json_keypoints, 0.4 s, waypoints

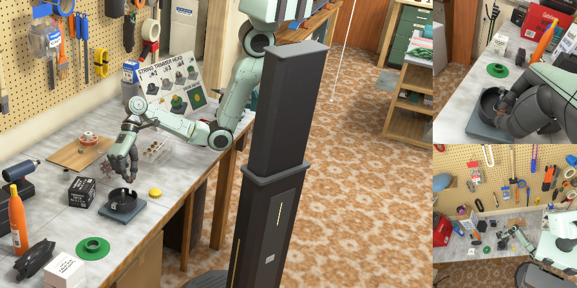R 157 455 114, -32 -6 -94, -34 94 5, 2, tips 19 40 148, 22 68 150, 8 54 76, -13 52 67. Base. Camera -1136 1157 1128, 66 -56 -50, -60 -80 10
{"arm": {"points": [195.5, 462.8, 227.5, 160.6, 445.0, 113.6, 153.2, 465.5, 114.7], "thumb": [19.4, 39.9, 148.2], "index": [21.8, 68.1, 149.8], "middle": [8.2, 53.8, 76.3], "ring": [-13.5, 51.6, 67.0]}, "base": [0.0, 0.0, 0.000]}

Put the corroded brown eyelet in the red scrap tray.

{"arm": {"points": [243.7, 402.1, 300.2, 216.1, 398.8, 183.1, 215.7, 418.7, 184.3], "thumb": [21.6, 57.6, 142.6], "index": [24.7, 51.1, 143.4], "middle": [8.2, 53.7, 76.2], "ring": [-13.5, 51.6, 66.9]}, "base": [0.1, 0.0, 0.000]}
